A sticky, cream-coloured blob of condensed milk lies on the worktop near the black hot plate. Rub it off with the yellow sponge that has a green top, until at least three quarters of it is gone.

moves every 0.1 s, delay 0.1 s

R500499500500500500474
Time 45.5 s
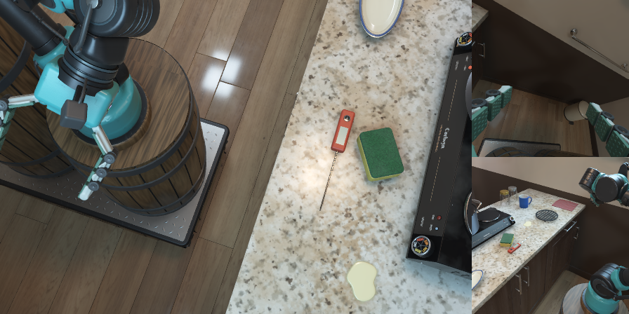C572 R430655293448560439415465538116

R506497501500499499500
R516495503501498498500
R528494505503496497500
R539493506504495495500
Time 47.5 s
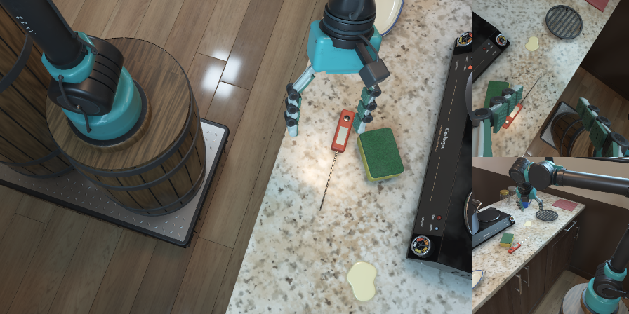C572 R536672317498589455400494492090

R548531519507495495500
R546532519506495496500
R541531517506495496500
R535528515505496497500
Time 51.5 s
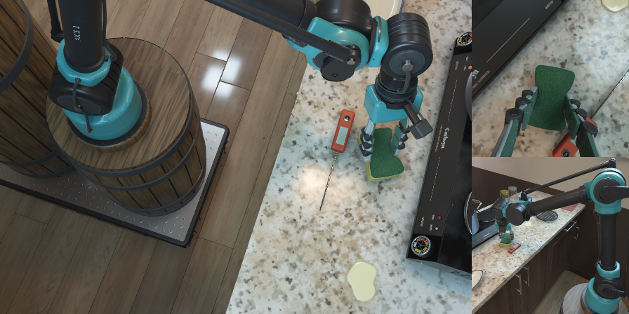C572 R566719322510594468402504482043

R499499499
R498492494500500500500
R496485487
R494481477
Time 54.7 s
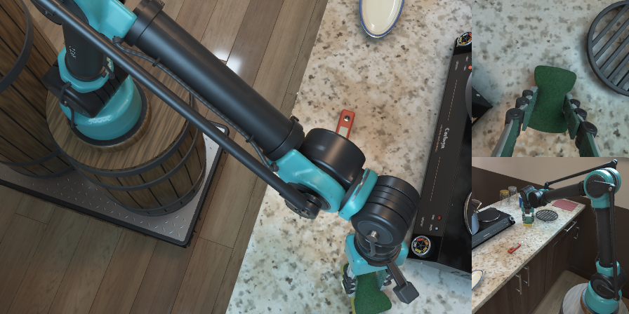C572 R553721262510594466402504481042

R495502521
R494502515
R494501506
R495501494
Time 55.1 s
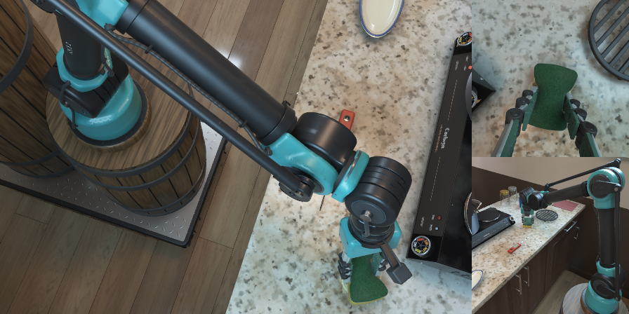C572 R551721265511593466402504480042

R498502484
R502502479
R505501479
R508502486
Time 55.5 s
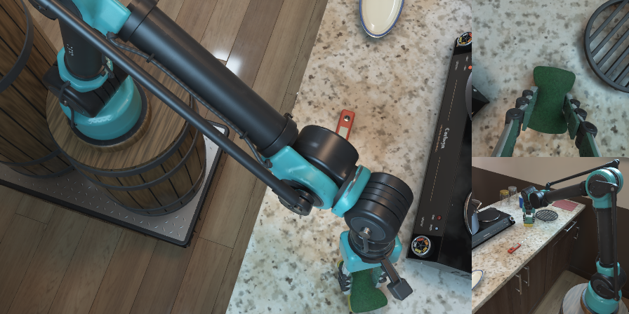C572 R552721257511594467402504480042

R510502497
R508501511
R504501521
R498502526500500499500
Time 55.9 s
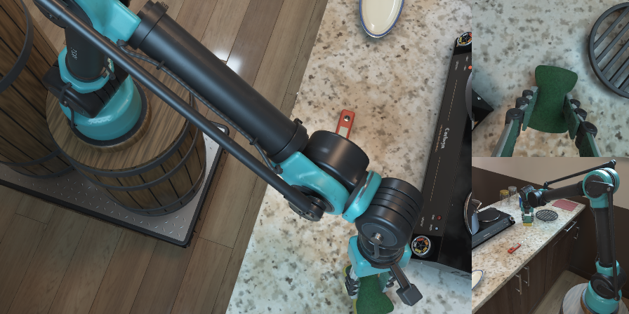C572 R555721261510594467402504481042

R492502526
R488501517
R487501504
R489501490
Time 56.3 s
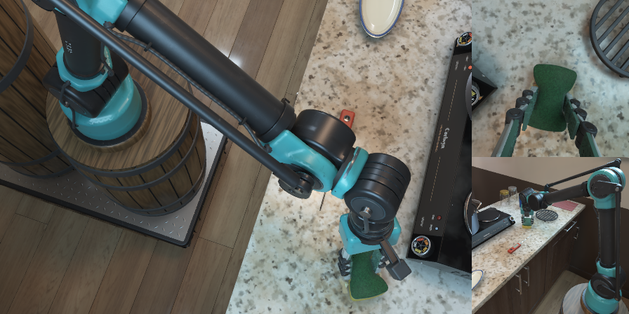C572 R550721266512593466402505480042

R493501478
R501501473
R510502474
R516502486
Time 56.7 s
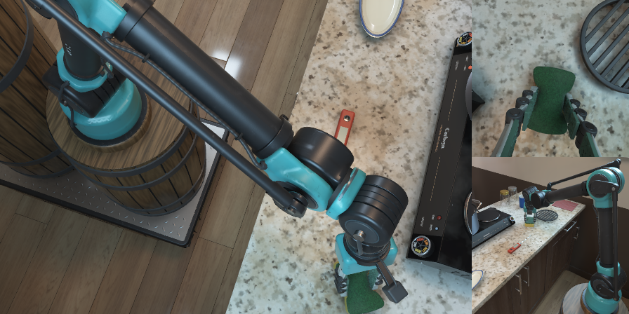C572 R551721257511594467402505480042

R517502499
R514502514
R508501526
R498501532
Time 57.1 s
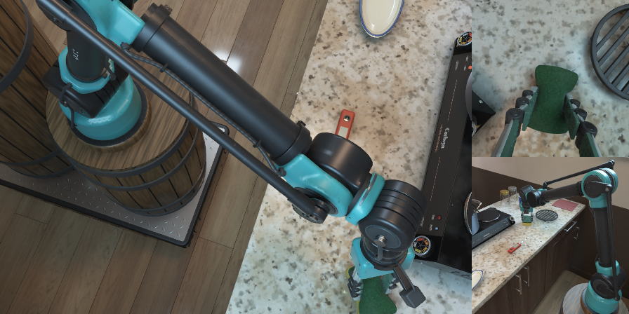C572 R556721261510594467402504481042

R489501529
R482501517
R479501503
R483501487
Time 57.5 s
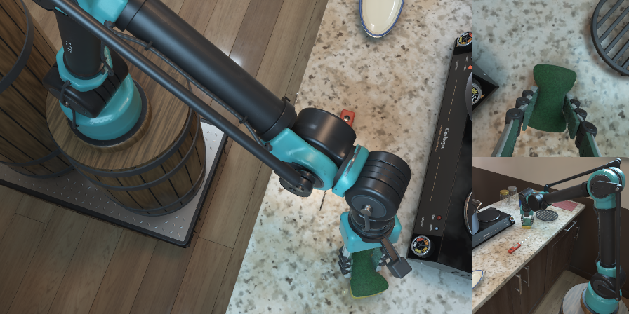C572 R550721268511593466402505480042

R491502475
R503502471
R512501473
R519501486
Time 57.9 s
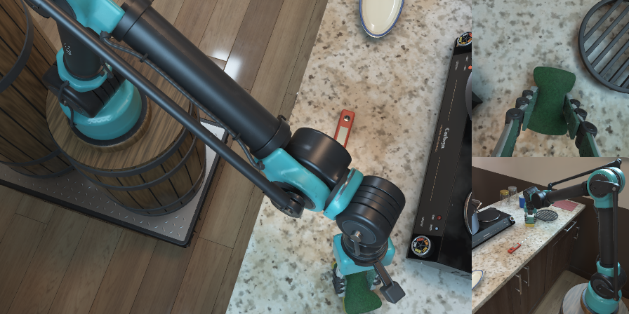C572 R551721256511594467402505481042

R521502500
R516502516
R510501525
R506501520
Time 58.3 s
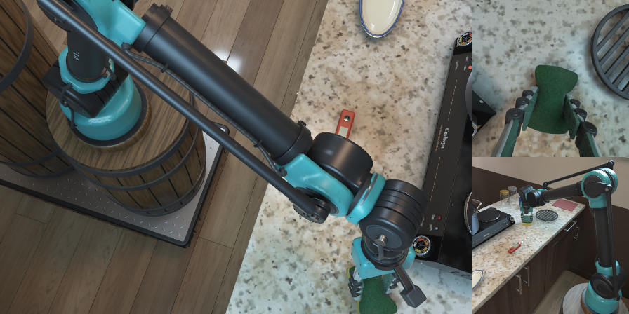C572 R557721261510594466402504481042

hold
hold
hold
hold
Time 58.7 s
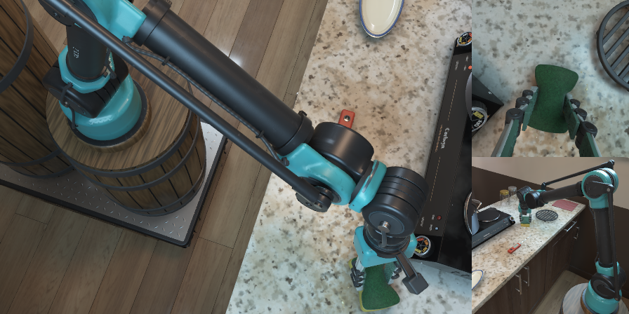C572 R557721262510594466402504481042

hold
hold
R501493508
R502484514
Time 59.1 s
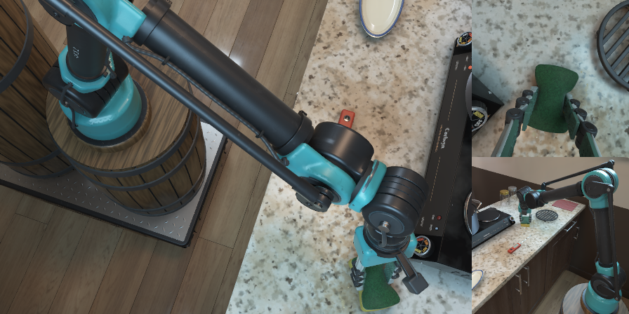C572 R557720263511594466402504481042

R503479523
R503477532
R504479541
R505483546
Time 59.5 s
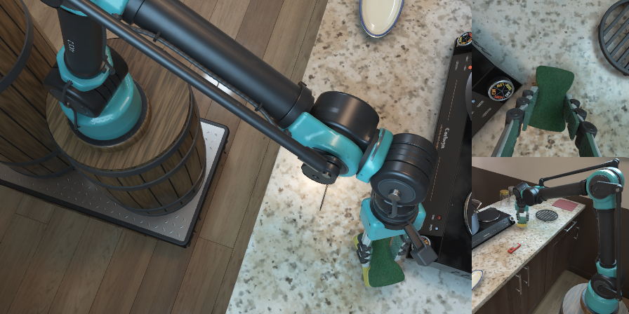C572 R559711276511594467402504481041

R506488548501501500500
R506493548
R506497549
R506500549
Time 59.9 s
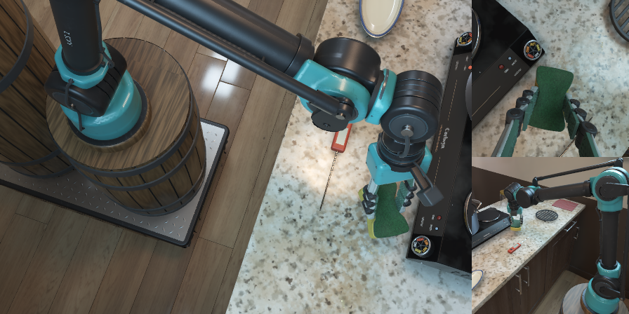C572 R563708300510594467402504482041

R506505548
R505510545501501500500
R504514538
R503517529
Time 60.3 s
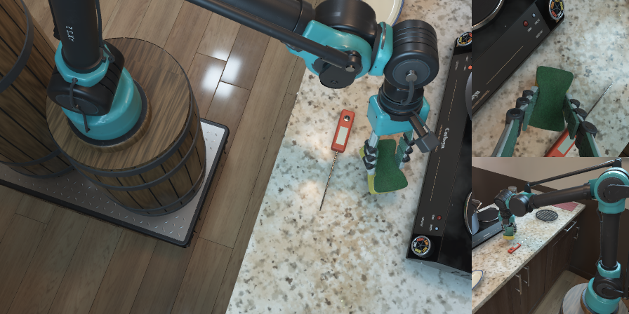C572 R565713317510594467402505483041

R501516517
R500513508
R500507503
hold
